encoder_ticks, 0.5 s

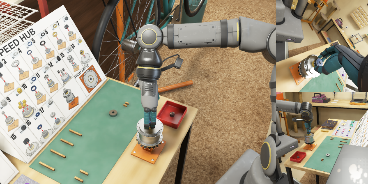R joints -129 -40 -97 96 -3 83 -97, 375 139 125, 0 1 -100, -64 77 1, 25, tips 13 21 104, 20 59 105, 5 58 105. Torso joints 440. Camera 14 538 722, 53 -51 -68, -69 -72 1
576,1591,946,3143,2016,2998,943,25,13,21,104,20,59,105,5,58,105,440

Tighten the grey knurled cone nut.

472,1532,926,3068,1941,3118,846,6,14,32,102,19,52,104,5,50,103,440
